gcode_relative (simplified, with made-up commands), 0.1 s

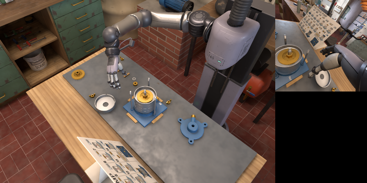R 527 -215 1056, -15 34 -93, 88 47 4, 74, tips 12 -5 104, 17 81 106, 4 83 105, -11 83 102. Base. Camera 883 306 1755, -41 -47 -78, -73 68 -3

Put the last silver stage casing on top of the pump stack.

G91 G1 X1.1 Y-9.7 Z-13.9 A-0.9 B-3.5 C-0.3 S57.3
M100 (thumb) -0.3 -1.1 0.3
M100 (index) -0.1 -2.9 -0.3
M100 (middle) 0.0 -4.3 0.0
M100 (ring) 0.0 -4.6 -0.2
